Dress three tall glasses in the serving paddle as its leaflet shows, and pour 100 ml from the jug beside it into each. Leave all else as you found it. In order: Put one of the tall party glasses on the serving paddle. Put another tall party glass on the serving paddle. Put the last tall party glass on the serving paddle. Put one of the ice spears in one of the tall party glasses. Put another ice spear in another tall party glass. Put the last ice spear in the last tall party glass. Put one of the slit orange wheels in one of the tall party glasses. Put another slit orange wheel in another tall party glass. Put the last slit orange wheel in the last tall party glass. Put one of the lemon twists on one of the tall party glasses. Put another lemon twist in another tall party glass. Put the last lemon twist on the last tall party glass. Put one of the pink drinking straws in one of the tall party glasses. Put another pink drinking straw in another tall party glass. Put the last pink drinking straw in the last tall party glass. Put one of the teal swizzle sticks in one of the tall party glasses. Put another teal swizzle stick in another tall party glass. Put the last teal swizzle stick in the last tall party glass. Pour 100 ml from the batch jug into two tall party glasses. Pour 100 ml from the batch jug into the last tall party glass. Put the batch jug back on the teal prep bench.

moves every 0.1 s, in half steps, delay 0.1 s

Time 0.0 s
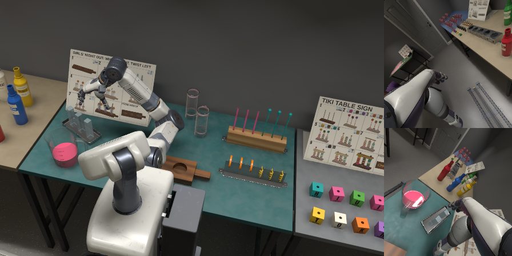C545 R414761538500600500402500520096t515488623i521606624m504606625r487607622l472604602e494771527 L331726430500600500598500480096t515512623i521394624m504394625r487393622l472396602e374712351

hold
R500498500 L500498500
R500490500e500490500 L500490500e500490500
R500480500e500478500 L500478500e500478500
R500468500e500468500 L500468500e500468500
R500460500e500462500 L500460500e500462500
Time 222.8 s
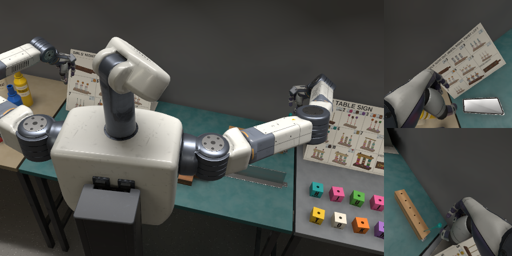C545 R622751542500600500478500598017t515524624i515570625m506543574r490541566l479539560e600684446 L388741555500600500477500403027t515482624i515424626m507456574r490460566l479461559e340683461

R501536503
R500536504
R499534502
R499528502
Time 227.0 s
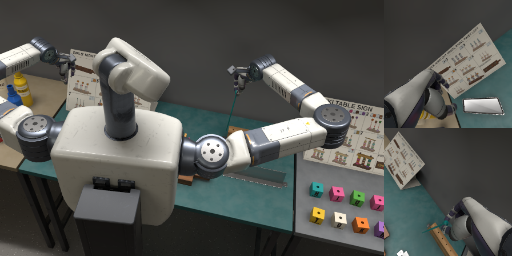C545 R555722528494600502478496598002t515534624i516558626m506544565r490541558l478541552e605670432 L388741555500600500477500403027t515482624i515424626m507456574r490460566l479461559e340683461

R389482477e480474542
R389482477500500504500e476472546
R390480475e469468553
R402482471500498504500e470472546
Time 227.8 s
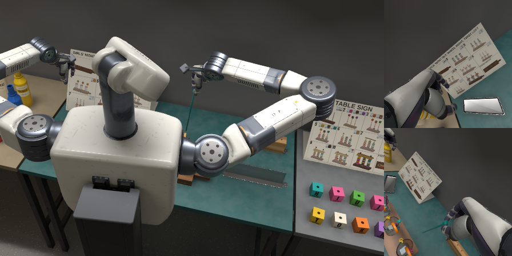C545 R515716516490599503478495597002t515534624i516558626m506544565r490541558l478541552e596659447 L387741555500600500477500403027t515482624i515424626m507456574r490460566l479461559e340683461

R488504446
R492502459
R494502472
R496502483
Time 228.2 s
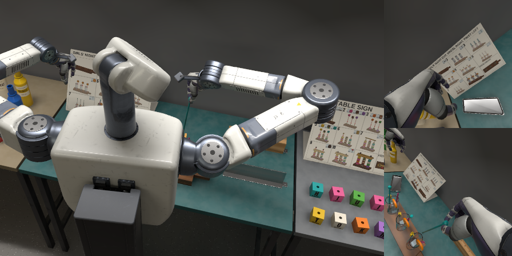C545 R512716506490599503478495597002t515534624i516558626m506544565r490541558l478541552e598660444 L388741555500600500477500403027t515482624i515424626m507456574r490460566l479461559e340683461

hold
hold
hold
hold
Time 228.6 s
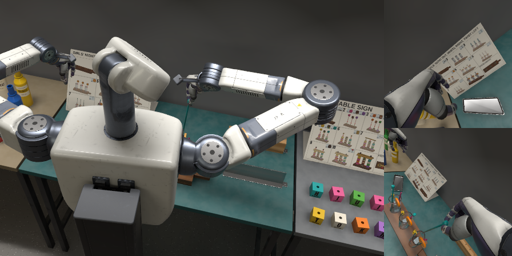C545 R511717503490599503478495597002t515534624i516558626m506544565r490541558l478541552e598660444 L388741555500600500477500403027t515482624i515424626m507456574r490460566l479461559e340683461

hold
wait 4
R498508499
R497516501
R497526501e495502509
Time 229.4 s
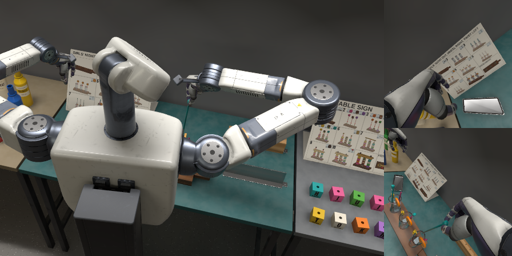C545 R511718503490599503478495597002t515534624i516558626m506544565r490541558l478541552e598660444 L388741555500600500477500403027t515482624i515424626m507456574r490460566l479461559e340683461

R499532504
R496538505
R496542509
R497550507t502508498i501493498m500501499r500501499l500501500
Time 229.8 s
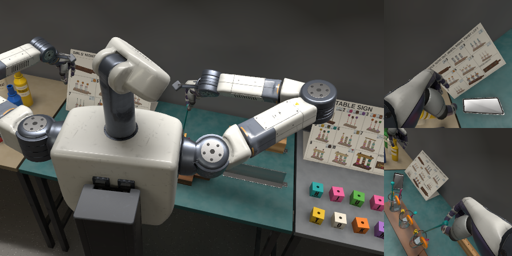C545 R511724504490599503477495597002t515534624i516558626m506544565r490541558l478541552e598662446 L388741555500600500477500403027t515482624i515424626m507456574r490460566l479461559e340683461

R498558506
R499568502
R500574500e492532521
R500578500e490534522
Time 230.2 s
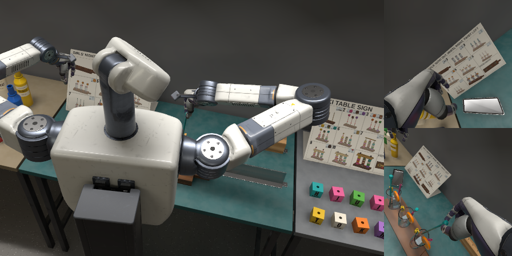C545 R510735505490599503477495597002t516534624i516558626m506545564r490542557l478542552e597668450 L388741555500600500477500403027t515482624i515424626m507456574r490460566l479461559e340683461

R500578500
R500570500500502500500
R498556499
R500542500
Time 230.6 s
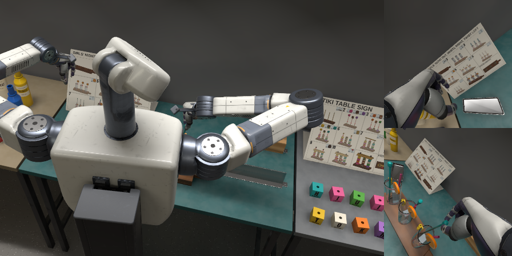C545 R510751505490599502478495597002t516534624i516558626m506545564r490542557l478542552e595675454 L388741555500600500477500403027t515482624i515424626m507456574r490460566l479461559e340683461

R500528500
R500514500
hold
Rt500507498
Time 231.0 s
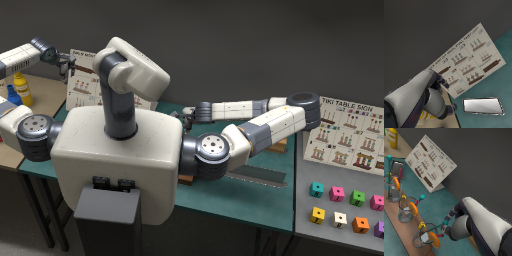C545 R510756505490599503478495597002t516534624i516558626m506545564r490542557l478542552e595679455 L388741555500600500477500403027t515482624i515424626m507456574r490460566l479461559e340683461

hold
hold
Rt500503499i501496499
Rt501500500i500499500
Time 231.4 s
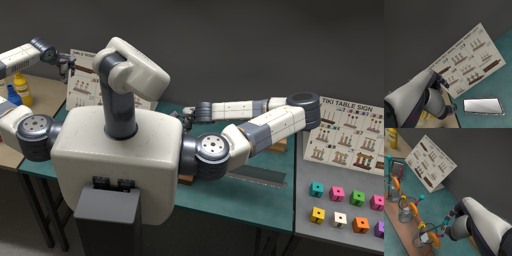C545 R510756505490599503478495597002t516534624i516559626m506545564r490542557l478542552e595679455 L388741555500600500477500403027t515482624i515424626m507456574r490460566l479461559e340683461

Rt500498500i499502500
Rt500496500i499504500
Rt499490500i499511499m500500502r500500502l500500502
Rm500498504l500498504
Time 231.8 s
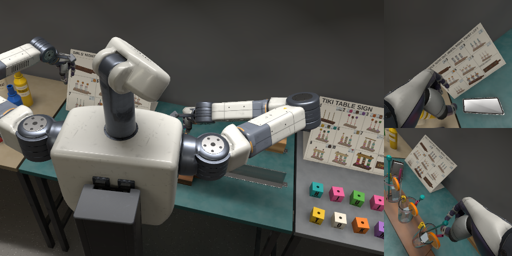C545 R510756505490599503478495597007t516531624i515561626m506545564r490542557l478542552e595679455 L388741555500600500477500403027t515482624i515424626m507456574r490460566l479461559e340683461

Rt499495500i500506500m500499503r500498506l500499503
Rm500498505r500499504l501498503
Rm500498504r500501504l501499503
Rm500499504r500500502l501499503
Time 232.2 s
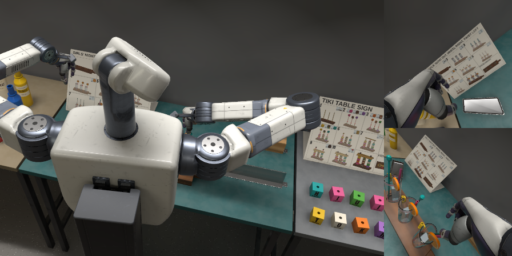C545 R510756505490599503478495597017t515524624i515570626m506543569r490541562l478540556e595679455 L388741555500600500477500403027t515482624i515424626m507456574r490460566l479461559e340683461

Rr500499503
R500498500m500501502l500500502
R500488500
R500472500e501478496
R501452498m500501501e504468491
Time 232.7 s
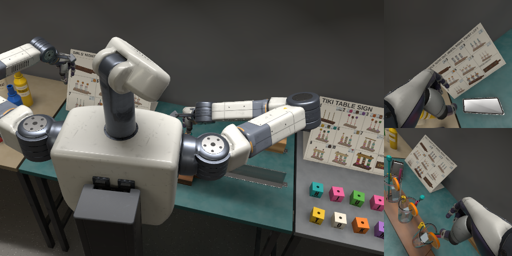C545 R510756505490599503478495597017t515524624i515570626m507542573r490540566l478539560e595679455 L388741555500600500477500403027t515482624i515424626m507456574r490460566l479461559e340683461

R501436498m500501501e506462485
R500436500m500501501e506464485
R500450500e502470490
R500470500
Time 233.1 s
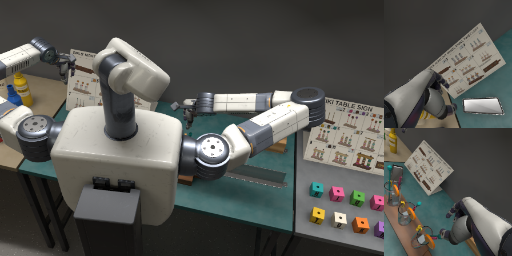C545 R510745505490599503478495597017t515524624i515570626m507543574r490540566l478539560e596672453 L388741555500600500477500403027t515482624i515424626m507456574r490460566l479461559e340683461

hold
hold
hold
hold
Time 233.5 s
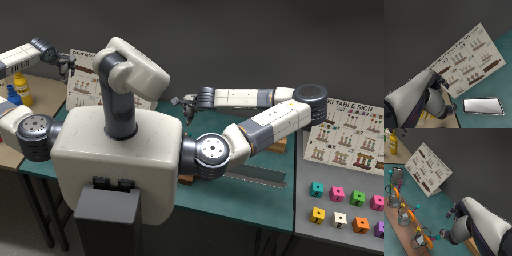C545 R510741505490599503478495597017t515524624i515570626m507543574r490540566l478539560e596670452 L388741555500600500477500403027t515482624i515424626m507456574r490460566l479461559e340683461

R500500500t515506500i500511500m499500505r500500501
Rt539524493i501533497m498511532r500500517l501500504
Rt550544477i505557484m496554551r497527548l497508529
Rt536558462i509555477m497598529r493579546l487543544
Rt503559455i508536479m500597494r493598515l480577522
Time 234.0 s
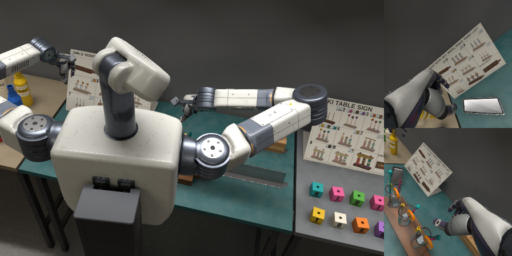C545 R510741505490599503478495597017t543537623i516592625m505547595r490539577l479539563e596670452 L388741555500600500477500403027t515482624i515424626m507456574r490460566l479461559e340683461

Rt487539470i507515489r496576484l484570499
Rt490516488i504507494m502515489r499528485l494534489
Rt496503499i501495503m500496503l499508495
Rt502498501i498472512m500477513r501489507l500499500
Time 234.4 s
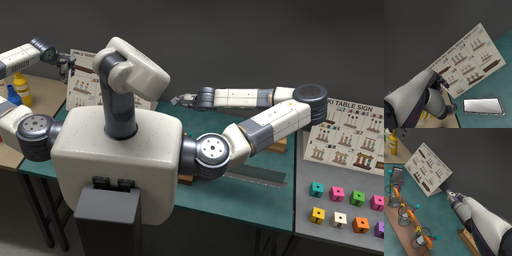C545 R510741505490599503478495597029t559602575i526640601m504651605r483640603l460615593e596670452 L388741555500600500477500403027t515482624i515424626m507456574r490460566l479461559e340683461

Rt501497502i497451508m500455512r503468512l503486506
Rt501497503i498454499m501446501r503451505l507467505
Rt505496502i499470492m500459493r503455495l507461498
Rm500480492r501474493l505472494
